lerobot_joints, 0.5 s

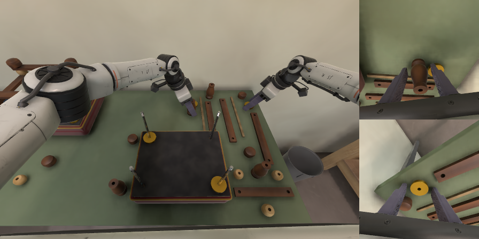R joints 76 41 -94 47 -74 59 -46, 641 -356 16, 24 25 -94, -72 69 0, 64. L joints 82 -2 -106 41 -70 55 -36, 605 -67 31, 10 -36 -93, 96 27 0, 59. Torso joints 376. Base. Camera 145 -2 538, 62 -2 -79, -3 -100 0
{"right_j1.pos": 76.5, "right_j2.pos": 41.1, "right_j3.pos": -93.8, "right_j4.pos": 46.8, "right_j5.pos": -73.8, "right_j6.pos": 58.8, "right_j7.pos": -46.3, "right_grip.pos": 50, "left_j1.pos": 81.9, "left_j2.pos": -2.2, "left_j3.pos": -105.6, "left_j4.pos": 41.1, "left_j5.pos": -70.4, "left_j6.pos": 55.5, "left_j7.pos": -36.4, "left_grip.pos": 46, "t1.pos": 376.0, "forward.pos": 0.0, "left.pos": 0.0, "turn_left.pos": 0.0}

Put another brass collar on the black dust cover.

{"right_j1.pos": 76.7, "right_j2.pos": 41.2, "right_j3.pos": -93.8, "right_j4.pos": 47.1, "right_j5.pos": -73.9, "right_j6.pos": 59.1, "right_j7.pos": -46.0, "right_grip.pos": 27, "left_j1.pos": 82.3, "left_j2.pos": -1.8, "left_j3.pos": -105.7, "left_j4.pos": 41.9, "left_j5.pos": -70.5, "left_j6.pos": 55.5, "left_j7.pos": -36.0, "left_grip.pos": 24, "t1.pos": 376.1, "forward.pos": 0.0, "left.pos": 0.0, "turn_left.pos": 0.0}
